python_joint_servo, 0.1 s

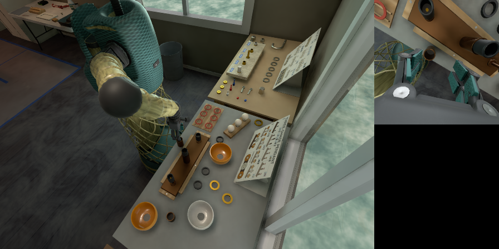R joints 118 35 19 142 -123 -41 96, 410 -218 184, 1 -1 -100, 20 -98 1, 72. Torso joints 832. Base. Camera 828 -752 1144, -33 51 -80, 90 43 -10
arm.servo_j([2.061, 0.609, 0.338, 2.482, -2.148, -0.714, 1.679])
arm.gripper.move(0.072)
torso.move(0.832)
base.move(0.000, 0.000, 0.000)

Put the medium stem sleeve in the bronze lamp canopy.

arm.servo_j([1.920, 0.604, 0.396, 2.464, -2.265, -0.775, 1.779])
